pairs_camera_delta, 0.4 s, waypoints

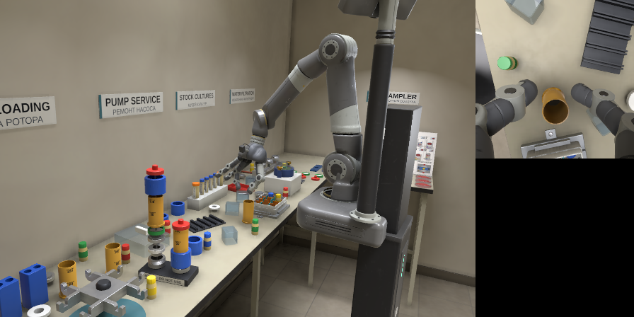R 27 111 1466, -28 96 -3, -76 -20 61, 36, tips 0 -31 175, 30 125 157, 0 28 178, -30 123 158. Base. Camera 595, 3 -98 -22

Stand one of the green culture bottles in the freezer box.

position x=+18 y=+31 z=-28 rotation rx=-4.2 ry=-35.9 rz=-6.1 thumb thumb_x=+0 thumb_y=+0 thumb_z=+0 index index_x=+0 index_y=+0 index_z=+0 middle middle_x=+0 middle_y=+0 middle_z=+0 ring ring_x=+0 ring_y=+2 ring_z=-2 | base forward=+1 left=+0 turn_left=+0.0
